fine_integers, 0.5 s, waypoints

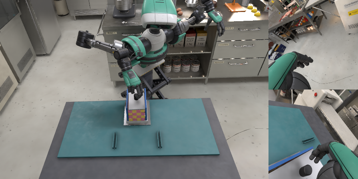R 366 -429 174, 0 -2 -100, 98 -18 1, 46, tips 14 16 125, 24 76 126, 6 77 126, -10 41 60, -22 40 54. L 337 312 249, 0 0 -100, -100 0 0, 96, tips 15 12 123, 21 -106 124, 4 -106 125, -13 -107 122, -28 -104 102. Base. Camera 1005 -956 933, -58 47 -66, 66 75 -5
36563,-42879,17388,24027,19990,-137,4550,1447,1592,12460,2412,7632,12553,628,7651,12570,-1022,4118,5959,-2221,4037,5433,33696,31205,24943,22215,-22210,-4,9600,1506,1200,12308,2111,-10568,12423,395,-10621,12529,-1256,-10690,12154,-2815,-10439,10221,0,0,0

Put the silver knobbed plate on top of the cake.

31864,-43142,26162,24007,19977,-177,5089,1452,1328,12455,2359,7961,12546,627,7972,12562,-977,3915,6479,-2125,3913,5932,33717,31205,24939,22215,-22213,-2,9600,1504,1197,12309,2112,-10565,12424,395,-10619,12530,-1256,-10691,12154,-2816,-10438,10222,-1,-2,1
